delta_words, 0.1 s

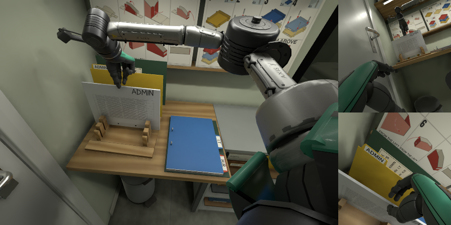R -164 278 489, -1 100 0, 12 0 99, 14, tips 15 32 124, 24 61 126, 6 61 125, -10 40 66, -21 39 59. L -270 574 -64, 27 59 76, 18 75 -64, 96, tips 15 12 123, 21 -106 124, 4 -106 125, -13 -107 122, -28 -104 102. Base. Head -38 36. Camera 1353, 3 64 77, 100 -5 0

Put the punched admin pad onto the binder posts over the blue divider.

R right 1 down 13 tipaway 0 open 1t500500499i499500500m500500501r500500499l500500499 L right 0 B500500500 E500500
